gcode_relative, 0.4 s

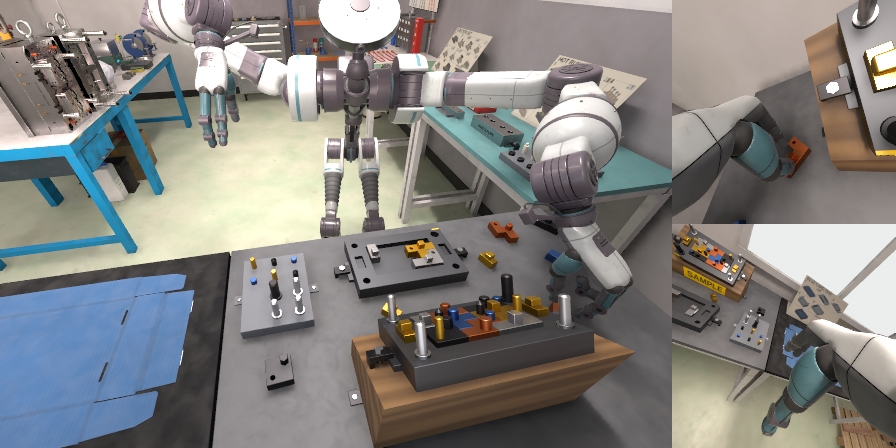R 551 -338 285, 0 0 -100, 100 0 0, 119, tips 21 -14 152, 30 130 154, 6 130 155. L 911 392 65, 1 1 -100, -80 -60 -1, 11, tips 21 -36 154, 23 -80 155, 9 -54 93. Base. Camera 1270 -65 573, -77 -1 -64, 0 100 -1

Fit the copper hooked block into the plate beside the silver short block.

T2 G91 G1 X-0.2 Y0.1 Z-13.1 A0.0 B0.0 C0.0 S11.0
